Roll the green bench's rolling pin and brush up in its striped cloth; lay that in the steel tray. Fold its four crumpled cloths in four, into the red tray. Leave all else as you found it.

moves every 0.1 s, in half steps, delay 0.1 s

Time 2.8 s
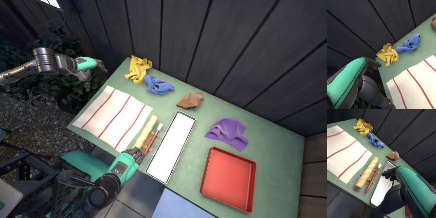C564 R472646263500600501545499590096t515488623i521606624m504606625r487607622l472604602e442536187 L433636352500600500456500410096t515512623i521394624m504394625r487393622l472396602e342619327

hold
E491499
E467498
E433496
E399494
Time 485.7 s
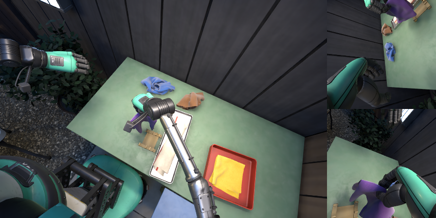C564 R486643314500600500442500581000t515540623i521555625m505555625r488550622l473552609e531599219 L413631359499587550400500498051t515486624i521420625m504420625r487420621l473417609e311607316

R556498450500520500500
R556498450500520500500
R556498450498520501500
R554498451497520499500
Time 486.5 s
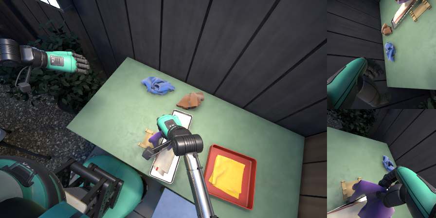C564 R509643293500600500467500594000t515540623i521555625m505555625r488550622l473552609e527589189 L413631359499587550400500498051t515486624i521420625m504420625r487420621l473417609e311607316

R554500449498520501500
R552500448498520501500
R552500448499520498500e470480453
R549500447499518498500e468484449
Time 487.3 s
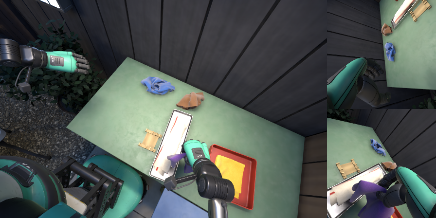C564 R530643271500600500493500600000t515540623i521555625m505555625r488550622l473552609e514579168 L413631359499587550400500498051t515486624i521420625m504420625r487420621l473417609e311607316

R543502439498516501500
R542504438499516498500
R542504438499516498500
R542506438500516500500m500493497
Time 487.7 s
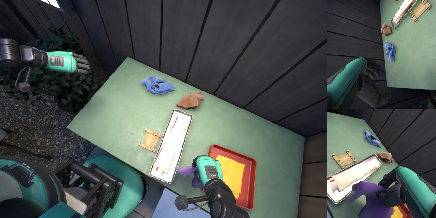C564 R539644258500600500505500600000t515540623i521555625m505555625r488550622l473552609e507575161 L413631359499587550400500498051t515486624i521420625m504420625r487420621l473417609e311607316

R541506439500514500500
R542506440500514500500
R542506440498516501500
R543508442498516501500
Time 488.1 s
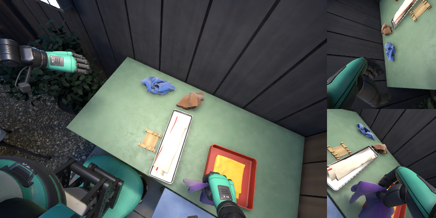C564 R548645245500600500515500599000t515540623i521555625m504555625r488550622l473552609e500574156 L413631359499587550400500498051t515486624i521420625m504420625r487420621l473417609e311607316

R544510444500516500500
R546510447499516498500
R547510451499514498500
R546516454500512500500
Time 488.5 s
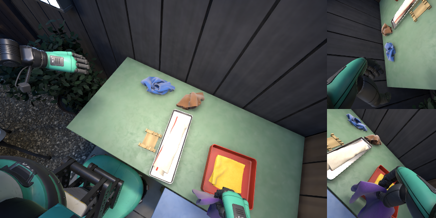C564 R557647234500600500527500596000t515540623i521555625m504555625r488550622l473552609e496574153 L413631359499587550400500498051t515486624i521420625m504420625r487420621l473417609e311607316

R547522456500510500500
R548530457499508498500
R548534460499506498500
R545536462500506500500
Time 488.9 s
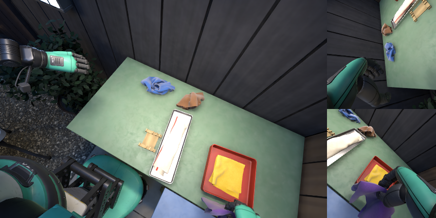C564 R567652224500600500533500594000t515540623i521554625m504555625r488550622l473552609e497577153 L413631359499587550400500498051t515486624i521420625m504420625r487420621l473417609e311607316

R539532469
R529526478499504498500
R519518485
R509508492
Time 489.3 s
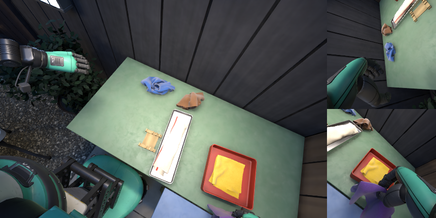C564 R574659218500600500536500593000t515540623i521554625m504555625r488550622l473552609e500581155 L413631359499587550400500498051t515486624i521420625m504420625r487420621l473417609e311607316

hold
hold
hold
hold
hold
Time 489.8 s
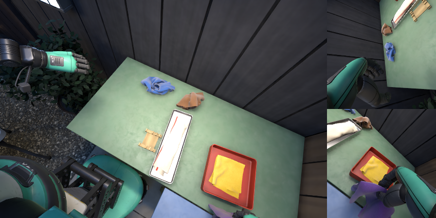C564 R575659218500600500536500593000t515540623i521554625m504555625r488550622l473552609e501582155 L413631359499587550400500498051t515486624i521420625m504420625r487420621l473417609e311607316

hold
R503500505
R505500511
R508500519
R509502523498500501500
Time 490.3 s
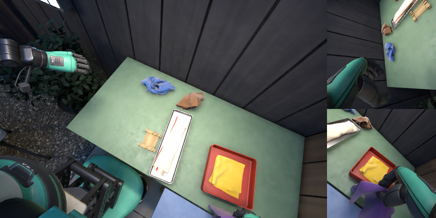C564 R575659219500600500536500593000t515540623i521554625m504555625r488550622l473552609e502582156 L413631359499587550400500498051t515486624i521420625m504420625r487420621l473417609e311607316

R510502529
R511504531497500502500
R512506533
R512508533498500501500
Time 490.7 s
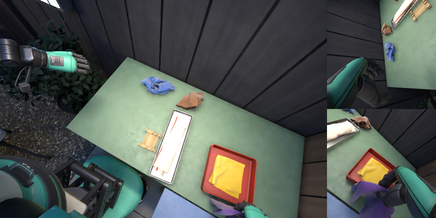C564 R577660223499600499536501593000t515540623i521554625m504555625r488550622l473552609e506582159 L413631359499587550400500498051t515486624i521420625m504420625r487420621l473417609e311607316

R514506532497502499500
R514506532496502501500
R511508531
R511510531498500501500
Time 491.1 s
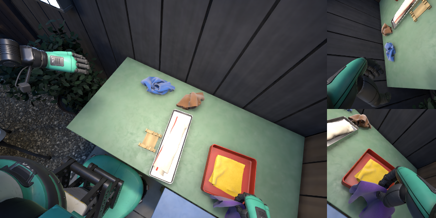C564 R580661231498600496537504593000t515540623i521554625m504555625r488550622l473552609e511583164 L413631359499587550400500498051t515486624i521420625m504420625r487420621l473417609e311607316

R510512529497500499500
R510514529496500501500
R510516529
R512518528498500501500
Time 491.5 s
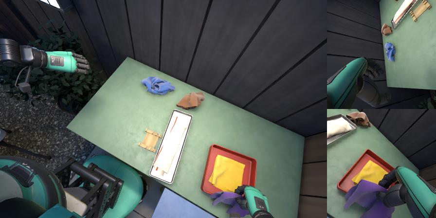C564 R582664236497600495537506593000t515540623i521554625m504555625r488550622l473552609e516584169 L413631359499587550400500498051t515486624i521420625m504420625r487420621l473417609e311607316

R511520527496500501500
R511520527
R510520529497500499500
R509520528498500501500
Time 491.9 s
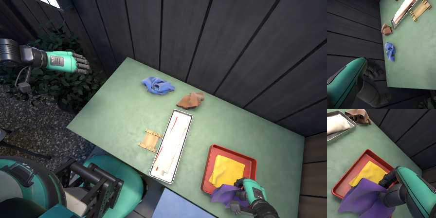C564 R585668243496600492537509593000t515540623i521554625m504555625r488550622l473552609e520586175 L413631359499587550400500498051t515486624i521420625m504420625r487420621l473417609e311607316

R509520528498500501500
R511518527497500499500
R511518527497500499500
R511518527497500499500
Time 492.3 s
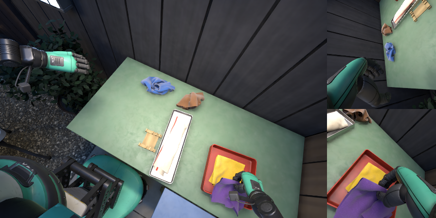C564 R587672249495599490536511592000t515540623i521554625m504555625r488550622l473552609e523588181 L413631359499587550400500498051t515486624i521420625m504420625r487420621l473417609e311607316

R509520528
R509520528498500501500
R509520523
R509516520497500499500
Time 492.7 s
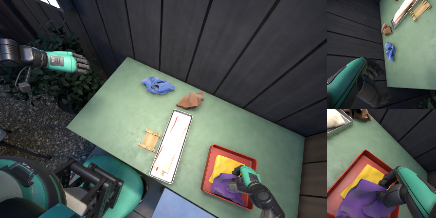C564 R589677254495599489536512592000t515540623i521554625m504555625r488550622l473552609e526591188 L413631359499587550400500498051t515486624i521420625m504420625r487420621l473417609e311607316

R506512515
R502508511
R501504504
R501500502
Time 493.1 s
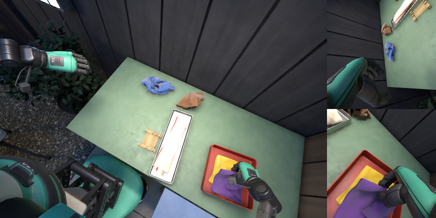C564 R590680257495599488536513592000t515540623i521554625m504555625r488550622l473552609e528593192 L413631359499587550400500498051t515486624i521420625m504420625r487420621l473417609e311607316

hold
hold
R499492496498500501500
R497484492495500503500
R495474486492500503500
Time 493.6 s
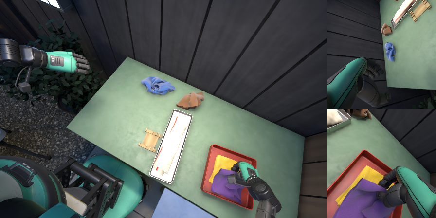C564 R590680258495599487536513592000t515540623i521554625m504555625r488550622l473552609e528593192 L413631359499587550400500498051t515486624i521420625m504420625r487420621l473417609e311607316

R493468483491500504500
R493460478486500505500
R491454477485500506500
R489452476483498507500
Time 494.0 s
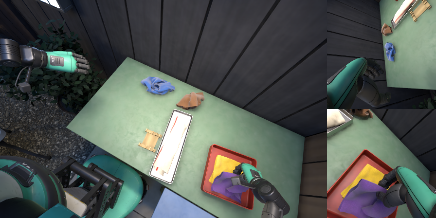C564 R589673254492598480536521591000t515540623i521554625m504555625r488550622l473552609e527591189 L413631359499587550400500498051t515486624i521420625m504420625r487420621l473417609e311607316

R490452475480498509500
R490454475477500509500
R491454477475500510500
R492458481473500511500
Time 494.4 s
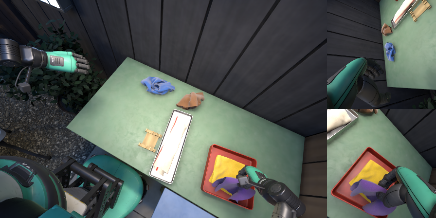C564 R587663248487594467534535587000t515540623i521554625m504555625r488550622l473552609e526590188 L413631359499587550400500498051t515486624i521420625m504420625r487420621l473417609e311607316

R495462486473500511500
R496468491473500511500
R497470492475500510500
R497474495477500509500
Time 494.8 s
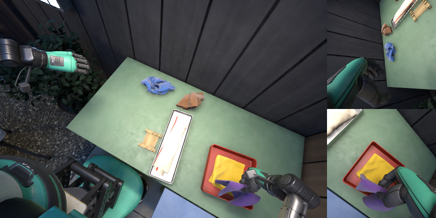C564 R585655244480585451531553579000t515540623i521554625m504555625r488550622l473552609e528590192 L413631359499587550400500498051t515486624i521420625m504420625r487420621l473417609e311607316

R498480497478500507500
R498486501485498506500
R501492502489498505500
R500496500494500502500
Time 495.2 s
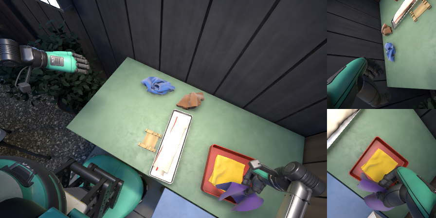C564 R585650243476576440528565571000t515540623i521554625m504555625r488550622l473552609e530590199 L413631359499587550400500498051t515486624i521420625m504420625r487420621l473417609e311607316

hold
hold
hold
hold
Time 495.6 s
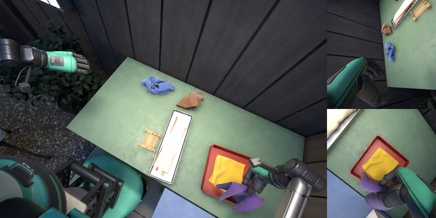C564 R585650243475574438527567569000t515540623i521554625m504555625r488550622l473552609e530590200 L413631359499587550400500498051t515486624i521420625m504420625r487420621l473417609e311607316

hold
hold
hold
hold
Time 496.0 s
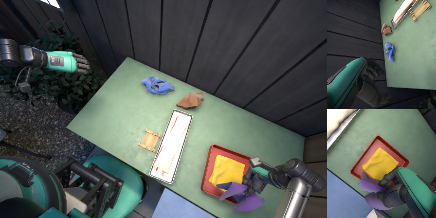C564 R585650243476574438527567569000t515540623i521554625m504555625r488550622l473552609e530590200 L413631359499587550400500498051t515486624i521420625m504420625r487420621l473417609e311607316

hold
hold
hold
hold
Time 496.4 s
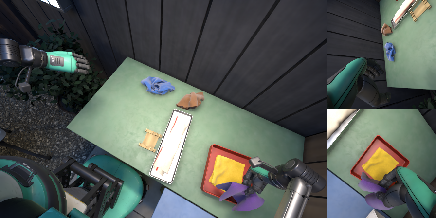C564 R585650243476574438527567569000t515540623i521554625m504555625r488550622l473552609e530590200 L413631359499587550400500498051t515486624i521420625m504420625r487420621l473417609e311607316

hold
hold
hold
hold
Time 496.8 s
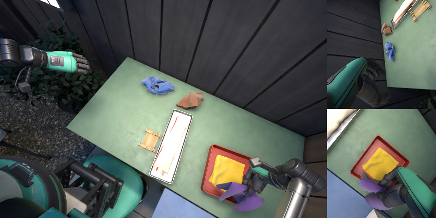C564 R585650243476574438527567569000t515540623i521554625m504555625r488550622l473552609e530590200 L413631359499587550400500498051t515486624i521420625m504420625r487420621l473417609e311607316

hold
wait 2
R498498497504500499500
R497496492509500496500
R495496486515500494500
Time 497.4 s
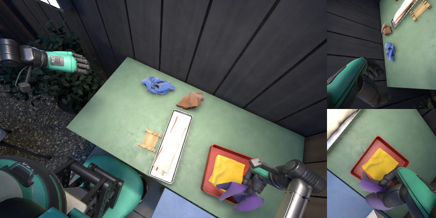C564 R584650242476576439527565571000t515540623i521554625m504555625r488550622l473552609e530590200 L413631359499587550400500498051t515486624i521420625m504420625r487420621l473417609e311607316

R493496483522500493500
R494496480526500492500
R493494478529500490500
R491496477531500489500e467492423
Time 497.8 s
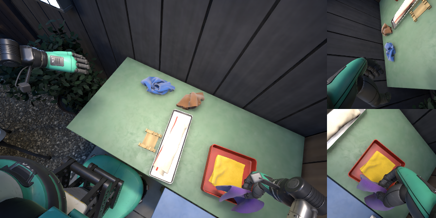C564 R584650239481585452531552580000t515540623i521554625m504555625r488550622l473552609e527588189 L413631359499587550400500498051t515486624i521420625m504420625r487420621l473417609e311607316

R489496476533500488500e464494425
R489498476531500489500e461500432
R489496476531500489500
R490500475531500489500
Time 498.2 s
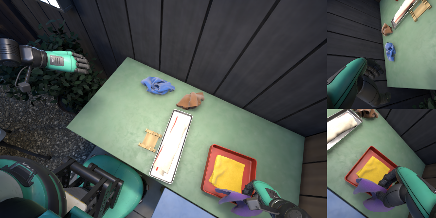C564 R582649236489595472534530589000t515540623i521554625m504556625r488550622l473552609e519587174 L413631359499587550400500498051t515486624i521420625m504420625r487420621l473417609e311607316

R490498475532500490500
R491498477532500490500
R491502477531502489500m500492497
R491502477533502488500
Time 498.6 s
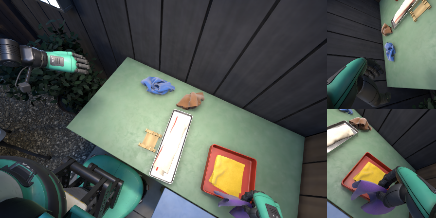C564 R580649231498600494536507593000t515540623i521555625m504556625r488550622l473552609e510588163 L413631359499587550400500498051t515486624i521420625m504420625r487420621l473417609e311607316

R490502475534500489500
R490502475531498489500t503522491i499486495l500499500
R491504477531500489500r500499500
R490506478531500489500
